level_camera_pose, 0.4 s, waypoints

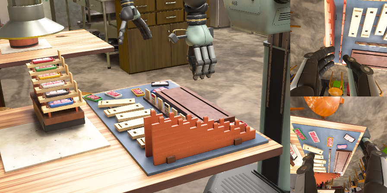R -69 379 1770, 15 96 -22, 81 1 59, 126, tips 0 -75 145, 23 74 147, 0 74 147, -23 74 147. L 146 360 1142, 3 100 -9, -39 10 91, 21, tips 0 20 145, 23 -18 147, 0 -18 147, -23 -18 147. Base. Camera 616, -2 35 94, 100 5 0
R483595692515596478581501559126t500500500i500500500m500500500r500500500 L537590535503600491461510591021t500500500i500500500m500500500r500500500 B500500500

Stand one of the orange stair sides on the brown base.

R482596692516596478581500559126 L535591535504600491461510591021 B501500500
